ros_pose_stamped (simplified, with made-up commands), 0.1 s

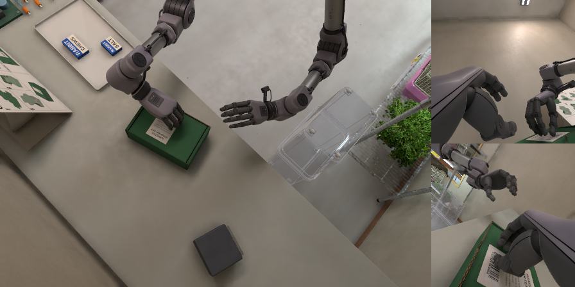R 566 8 949, 1 37 -93, 0 93 37, 16, tips 15 33 123, 22 64 125, 5 65 126, -12 65 122, -32 66 109. L 494 155 1018, 59 -76 -28, -34 8 -94, 48, tips 15 -15 124, 23 -79 125, 5 -79 125, -14 -79 122, -35 -79 110. Base. Camera 922 205 1961, -32 -3 -95, -47 88 13
right_pose: {position: {x: 0.5665, y: 0.0084, z: 0.9495}, orientation: {x: 0.001, y: 0.982, z: 0.188, w: 0.003}}
right_gripper: {position: 0.0165}
right_thumb: {thumb_x: 0.0155, thumb_y: 0.0331, thumb_z: 0.1231}
right_index: {index_x: 0.0220, index_y: 0.0644, index_z: 0.1253}
right_middle: {middle_x: 0.0050, middle_y: 0.0648, middle_z: 0.1257}
right_ring: {ring_x: -0.0124, ring_y: 0.0652, ring_z: 0.1217}
right_little: {little_x: -0.0321, little_y: 0.0661, little_z: 0.1092}
left_pose: {position: {x: 0.4941, y: 0.1549, z: 1.0178}, orientation: {x: -0.342, y: 0.722, z: -0.587, w: 0.131}}
left_gripper: {position: 0.0485}
left_thumb: {thumb_x: 0.0147, thumb_y: -0.0152, thumb_z: 0.1239}
left_index: {index_x: 0.0234, index_y: -0.0786, index_z: 0.1251}
left_middle: {middle_x: 0.0050, middle_y: -0.0787, middle_z: 0.1254}
left_ring: {ring_x: -0.0136, ring_y: -0.0791, ring_z: 0.1219}
left_little: {little_x: -0.0348, little_y: -0.0793, little_z: 0.1095}
base: {forward: 0.0000, left: 0.0000, turn_left: 0.000}

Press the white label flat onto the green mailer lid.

right_pose: {position: {x: 0.5643, y: 0.0111, z: 0.9441}, orientation: {x: 0.001, y: 0.982, z: 0.191, w: 0.000}}
right_gripper: {position: 0.0222}
right_thumb: {thumb_x: 0.0145, thumb_y: 0.0270, thumb_z: 0.1251}
right_index: {index_x: 0.0219, index_y: 0.0648, index_z: 0.1260}
right_middle: {middle_x: 0.0050, middle_y: 0.0650, middle_z: 0.1260}
right_ring: {ring_x: -0.0127, ring_y: 0.0651, ring_z: 0.1217}
right_little: {little_x: -0.0322, little_y: 0.0659, little_z: 0.1093}
left_pose: {position: {x: 0.4929, y: 0.1562, z: 1.0175}, orientation: {x: -0.342, y: 0.722, z: -0.586, w: 0.131}}
left_gripper: {position: 0.0484}
left_thumb: {thumb_x: 0.0148, thumb_y: -0.0153, thumb_z: 0.1239}
left_index: {index_x: 0.0235, index_y: -0.0781, index_z: 0.1251}
left_middle: {middle_x: 0.0050, middle_y: -0.0782, middle_z: 0.1254}
left_ring: {ring_x: -0.0136, ring_y: -0.0787, ring_z: 0.1219}
left_little: {little_x: -0.0349, little_y: -0.0792, little_z: 0.1097}
base: {forward: 0.0000, left: 0.0001, turn_left: 0.000}
